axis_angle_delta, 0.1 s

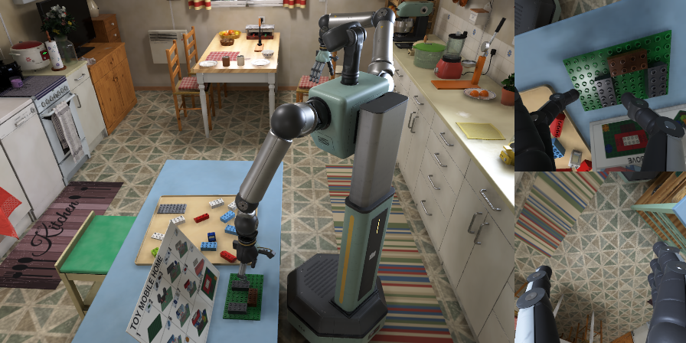R 528 -392 396, 0 0 -100, 0 100 0, 126, tips 0 -75 145, 23 74 147, 0 74 147, -23 74 147. L -56 637 89, 1 0 -100, -44 90 0, 54, tips 0 37 144, 23 -103 129, 0 -35 146, -23 -101 131. Base. Camera -769 1164 1112, 64 -52 -56, -65 -76 -3

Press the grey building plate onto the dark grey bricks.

right position: 0.0 0.0 0.0; rotation: 0.13 0.76 0.64 0.1
left position: 5.8 -2.5 0.3; rotation: -0.86 -0.04 0.52 0.4; gripper: 5.9; thumb: 0.0 0.2 0.0; index: 0.0 0.0 0.0; middle: 0.0 -0.2 0.0; ring: 0.0 -0.3 -0.3
base: 0.0 0.0 0.0
